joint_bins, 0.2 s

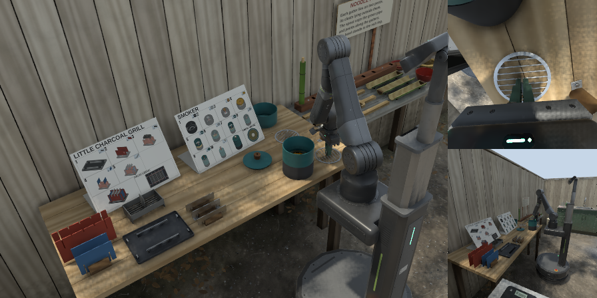R joints 14 43 116 0 20 -89, 372 -147 20, 0 0 -100, 96 -27 0, 3. Torso joints 471. Base. Camera -793 1118 1331, 69 -41 -60, -55 -83 -8

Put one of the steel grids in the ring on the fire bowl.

128 126 128 128 130 128 0 128 128 128 128
